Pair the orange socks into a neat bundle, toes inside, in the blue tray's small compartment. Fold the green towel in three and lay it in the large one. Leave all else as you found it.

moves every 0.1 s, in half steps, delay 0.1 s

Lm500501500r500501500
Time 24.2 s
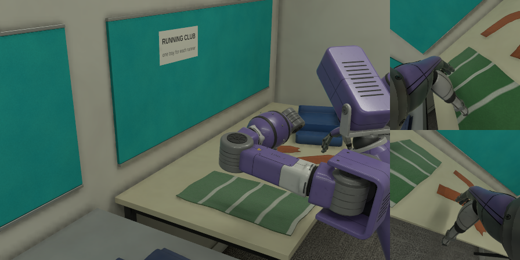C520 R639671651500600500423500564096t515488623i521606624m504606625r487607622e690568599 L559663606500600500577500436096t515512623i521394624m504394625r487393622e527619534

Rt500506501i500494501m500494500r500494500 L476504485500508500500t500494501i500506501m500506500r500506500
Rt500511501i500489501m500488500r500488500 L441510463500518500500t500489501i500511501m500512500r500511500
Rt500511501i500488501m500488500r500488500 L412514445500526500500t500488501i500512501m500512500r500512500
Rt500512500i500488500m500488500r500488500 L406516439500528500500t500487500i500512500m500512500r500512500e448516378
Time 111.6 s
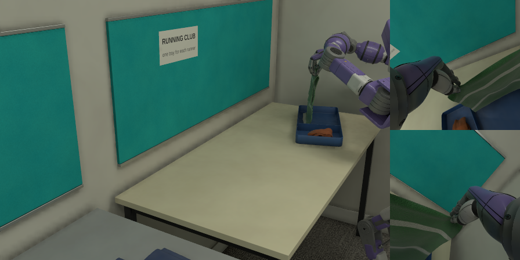C520 R673631873459588523423453543000t512538625i520552626m504553626r488546622e779619822 L661632825487599504596514476000t515463626i522448626m504448626r487454622e656596751

R567570485498496498500e574532493 L562568484e520502514
R564568484498494498500 L562566482e524502515
R566568484 L566566482500500500500
R568570483498496496500 L566568482500500502500e524534529
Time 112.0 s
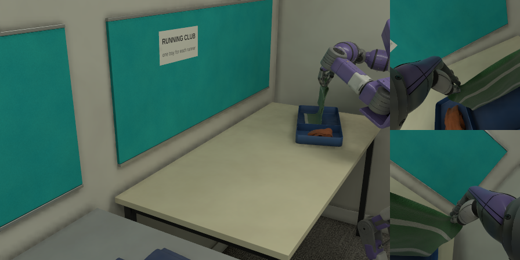C520 R686646870459589521421454541000t512538625i520552626m504553626r488546622e794626821 L674646822487599504596514476000t515463626i522448626m504448626r487454622e660597755

R566566484498496496500 L564564484e526540531
R559566485498496496500 L557564485e524544529
R524574495498494498500 L522570495e503558522
R479576507498492500500 L476574505
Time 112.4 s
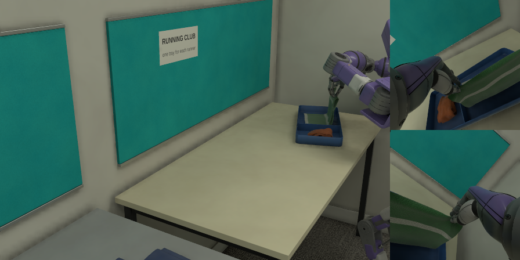C520 R698659867461590519419456539000t512538625i520552626m504553626r488546622e804631817 L687660819485599504596515476000t515463626i522448626m504448626r487454622e663607760

R447576515500492498500 L445574513498500500500e471538498
R438566516500494498500 L436568516501500504500e475528495
R438562516500494498500 L436564516503500506500e475530495
R438562518500494498500 L434560516501500506500e475530495
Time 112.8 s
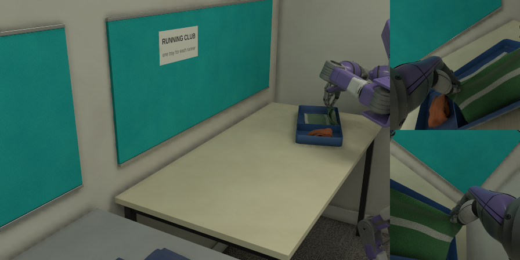C520 R688674869461590516417457535000t512538625i520552626m504552626r488546622e792637821 L677675821484599504596517477000t515463626i522448626m504448626r487454622e658615760

R434560518500494498500 L432558517501500506500
R438560518499494496500 L436558516501500506500
R442552517500494498500 L439554516503500506500
R446552517500494498500 L441554513503500506500
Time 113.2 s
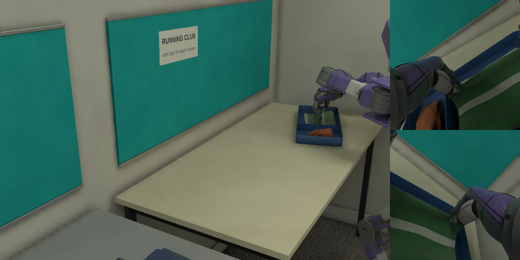C520 R676685872462591514414459532000t512538625i520552626m504552626r488546622e779643822 L665685824481598504595520477000t515463626i522448626m504448626r487454622e655620759

R446552517500494498500 L443554513503500506500
R447548515502494498500 L445550513503500506500
R467532510 L463530509
R491512505502500498500
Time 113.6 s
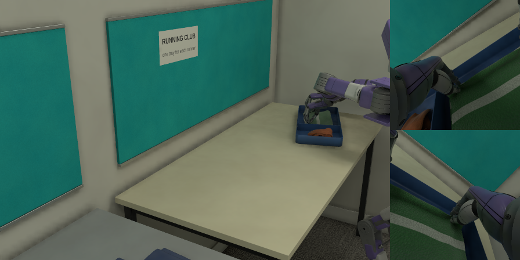C520 R664697875462592511412461527000t512538625i520552626m504552626r488546622e758652818 L652697827477597506594524477000t515463626i522448626m504448626r487454622e653628758

hold
hold
hold
R500500502i499483493m501492496r500501500 Lt503472489i497517493m501508496r500499500
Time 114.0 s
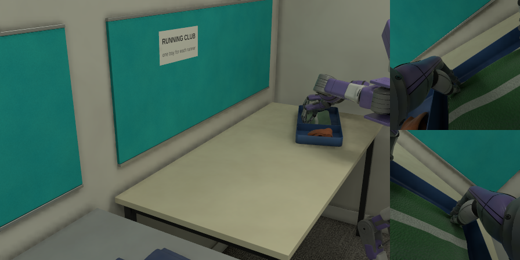C520 R664697876463592512412461527000t512538625i520552626m504552626r488546622e758652818 L652697827476597506594524477000t515463626i522448626m504448626r487454622e653628758

R502496500t504515494i500494497m500501498r499510501 L500496500t502484494i498506497m500498498r499490501
R502496500t502491499i500516501m500513499r498525502 Lt500509499i499485501m500487499r498476502
R502496500t501473500i499526501m500525500r500530500 L500494500t500527499i497473500m500470500r498470500
R500496500t502469500i499532499m500527500r500526499 Lt500531499i498474499m500473500r500474499
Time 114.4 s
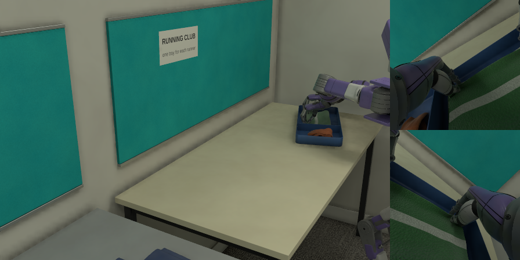C520 R664697876463592512412461527010t514535624i522560627m504561625r486564624e759652818 L652697827476597506594524477011t515465625i523440627m504439625r486436624e652628758

R500494498t501476499i499519498m500517500r501514498 L502494500t500520499i498481498r502485498
R502496498t501484498m500508499r501507499 L502496500t500511499r502493499
R502494500 L502490500m500495500
R506468499t500492499 L506464499t500501500m500499500
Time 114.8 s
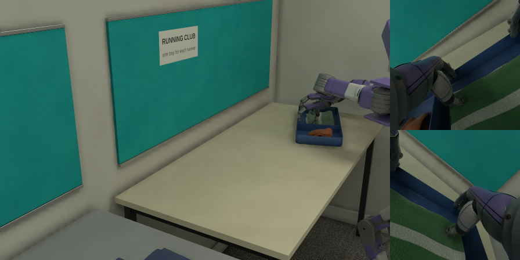C520 R664695876463592512412461527062t516507624i521584625m504584625r487584622e759651818 L652696827476597506594524477061t515492624i521416625m504416625r487416622e652627758

R514436496t500496499e534460516 L514434496t500498500
R524406495498500496500t500501500e543436519 L523410493498500498500
R533398490495500491500t500506501e541424519 L533400492497500494500
R543394489494500481500t500506501 L545396490497500488500
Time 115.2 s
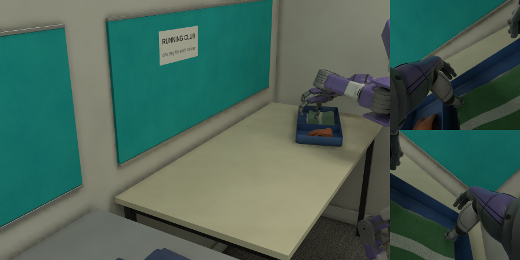C520 R668681875465593511411463528066t515504623i521585625m504585625r488585622e767639822 L656681826477597506594523477061t515492624i521415625m504415625r488416622e652617756

R549404488490500471500 L551406488496500484500
R553410487487500463500 L555414485494500481500
R549430486487498463500 L551430486494500481500e512462497
R529458490491498477500 L533458492
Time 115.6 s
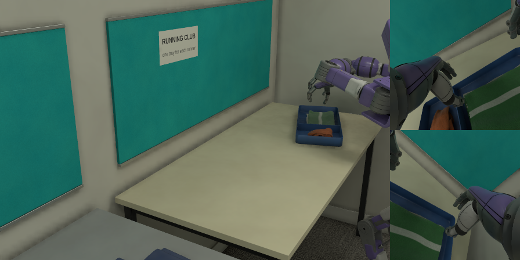C520 R677664873482598506406481530061t515509624i521585625m504585625r488585622e770627823 L665664824487599503596513477061t515491624i521415625m504415625r488415622e652610755

R512482497
R500500500500500498500 L500502502500500498500
R498500502 L498502502
hold
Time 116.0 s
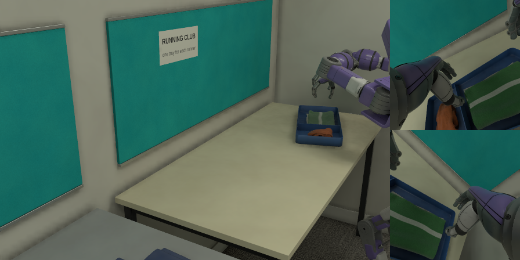C520 R682659871492600502405492530061t515509624i521585625m504585625r488585622e769622822 L670659823492600502597508476061t515491624i521415625m504415625r488415622e654607755

hold
L500500500
hold
hold
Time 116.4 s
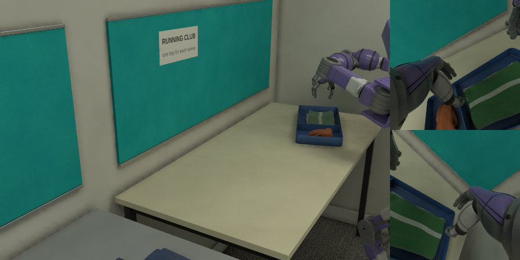C520 R682659871492600503405492530061t515509624i521585625m504585625r488585622e768622822 L670659823493600502597508476061t515491624i521415625m504415625r488415622e654607755

hold
hold
hold
hold
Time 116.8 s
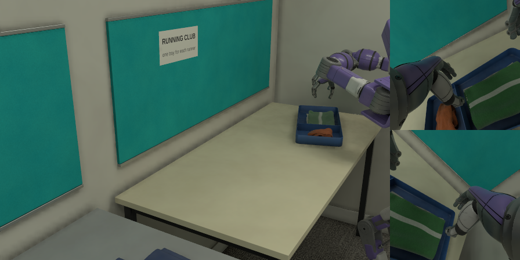C520 R682659871492600503405492530061t515509624i521585625m504585625r488585622e768622822 L670659823492600502597508476061t515491624i521415625m504415625r488415622e654607755

done
